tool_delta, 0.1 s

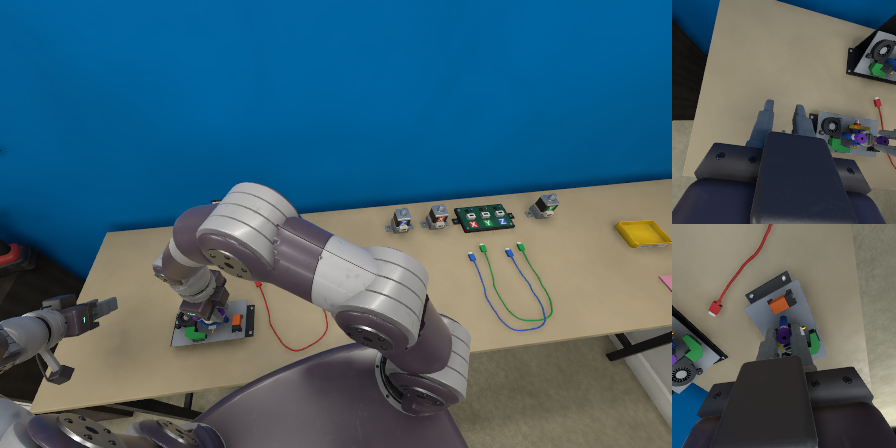R -277 676 258, 0 100 -1, -16 -1 -99, 21. L -513 618 248, -4 78 63, 99 -4 12, 29. Base. Camera 769, 0 79 61, 100 0 0

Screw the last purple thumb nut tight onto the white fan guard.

R500500501500500488498 L500500500 B500500500
